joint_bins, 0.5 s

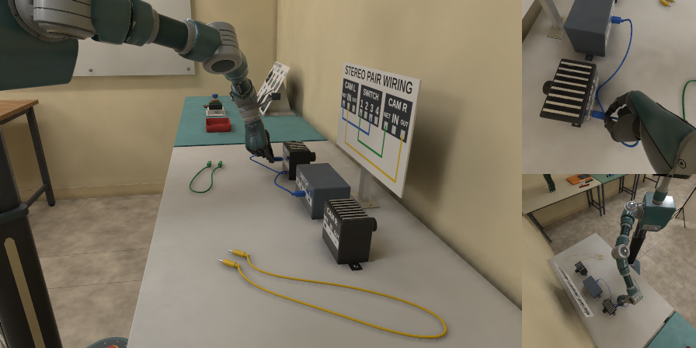R joints 77 9 -120 43 -94 69 18, 682 -137 55, 59 -4 -81, -70 -52 -49, 0, tips 19 55 117, 19 72 125, 5 40 64, -10 38 59, -21 38 54. Torso joints 802. Base. Camera -257 -862 463, 72 59 -37, 64 -77 0

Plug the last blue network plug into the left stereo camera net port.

126 126 129 118 130 128 120 0 136 122 132 132 131 131 128 128 128 128 128 128 128 128 128 128 128 128 128
